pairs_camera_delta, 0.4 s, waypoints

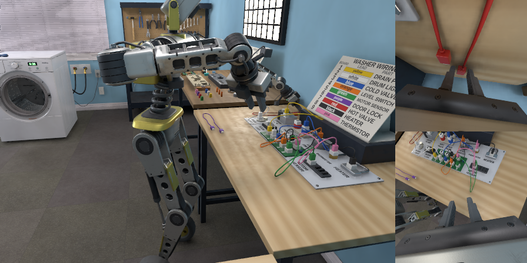R 174 -76 805, 38 58 72, 75 26 -61, 28. L 599 -121 1586, 66 70 25, 5 -38 92, 28. Base. Camera 515, 0 -92 -39

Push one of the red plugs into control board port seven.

L: position x=+0 y=+0 z=+0 grip=-28 | base forward=+0 left=+0 turn_left=+0.0
